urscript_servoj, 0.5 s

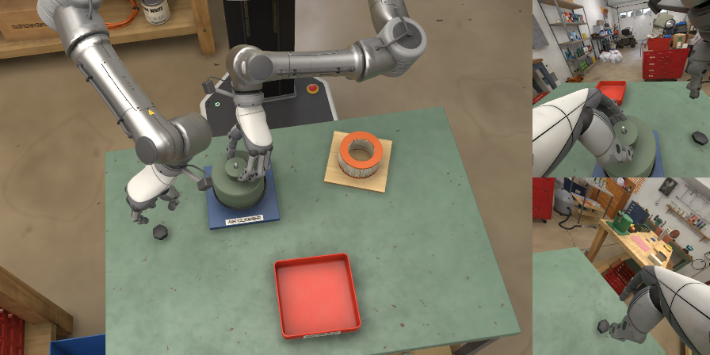R joints 106 54 -113 72 -95 83 -71, 718 -339 170, 0 0 -100, 29 -96 0, 29, tips 14 20 134, 16 82 136, 7 47 80, -11 44 71. L joints 79 18 -58 93 -144 93 -68, 625 -156 141, 19 -41 -89, -91 -41 0, 43, tips 13 -19 134, 25 -78 135, 6 -79 135, -11 -75 131. Torso joints 692. Base. Camera 1233 -156 1236, -46 5 -89, 17 98 -4
servoj([1.8574, 0.9488, -1.9763, 1.2605, -1.6524, 1.4492, -1.2393]) # right
rq_move(184) # right
set_thumb([0.014, 0.020, 0.134]) # right
set_index([0.016, 0.082, 0.136]) # right
set_middle([0.007, 0.047, 0.080]) # right
set_ring([-0.011, 0.044, 0.071]) # right
servoj([1.3719, 0.3129, -1.0104, 1.6254, -2.5189, 1.6258, -1.1808]) # left
rq_move(149) # left
set_thumb([0.013, -0.019, 0.134]) # left
set_index([0.025, -0.078, 0.135]) # left
set_middle([0.006, -0.079, 0.135]) # left
set_ring([-0.011, -0.075, 0.131]) # left
set_torso([0.692])
set_base([0.000, 0.000, 0.0000])

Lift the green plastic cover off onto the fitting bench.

servoj([1.8628, 0.9308, -1.9732, 1.2251, -1.6314, 1.4892, -1.2181]) # right
rq_move(185) # right
rq_move(188) # left
set_thumb([0.015, -0.046, 0.128]) # left
set_index([0.023, -0.060, 0.131]) # left
set_middle([0.006, -0.070, 0.133]) # left
set_ring([-0.011, -0.068, 0.131]) # left
set_base([0.000, 0.000, -0.0003])
